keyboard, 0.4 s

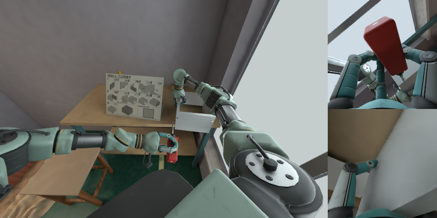R 100 515 649, 1 100 5, -99 1 16, 7, tips 0 -19 145, 4 6 146, -5 6 144. L 52 457 279, 93 34 12, -35 94 4, 26, tips 0 46 145, 10 -6 141, 2 -5 143. Base. Head -34 40. Camera 1378, 0 65 76, 100 0 0

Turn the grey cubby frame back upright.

R> d4 r21 w31 i5 l1 z45 L> a58 r22 s26 q2 l7 z10
